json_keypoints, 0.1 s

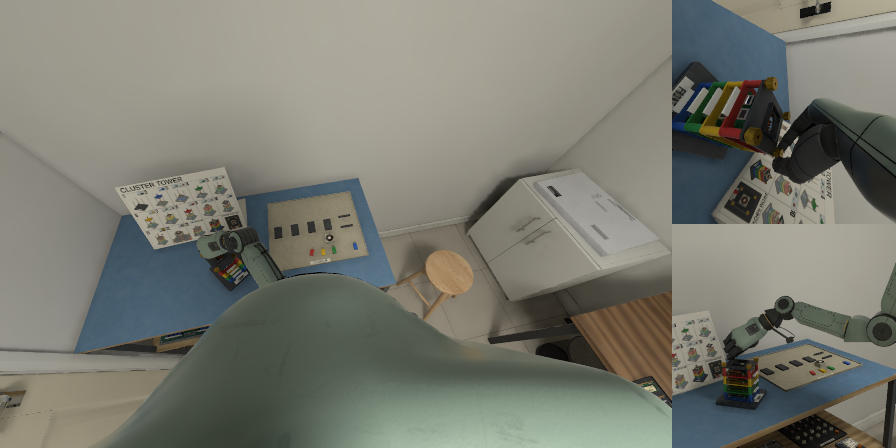R 590 356 156, 70 19 -69, -26 97 0, 2, tips 20 40 148, 22 70 150, 8 52 87, -13 48 76. Base. Camera 98 -13 941, 52 -11 -85, -20 -98 0
{"arm": {"points": [506.3, 333.8, 238.4, 593.1, 345.6, 155.7, 587.5, 366.9, 155.8], "thumb": [19.6, 39.9, 147.9], "index": [22.3, 70.0, 150.0], "middle": [8.0, 52.1, 86.5], "ring": [-13.3, 48.4, 76.3]}, "base": [0.0, 0.0, 0.000]}

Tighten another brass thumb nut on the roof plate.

{"arm": {"points": [503.8, 345.0, 238.5, 591.2, 345.7, 155.6, 588.6, 365.6, 155.5], "thumb": [22.3, 67.1, 137.3], "index": [26.3, 41.0, 137.0], "middle": [8.0, 52.1, 82.5], "ring": [-13.3, 48.5, 73.7]}}
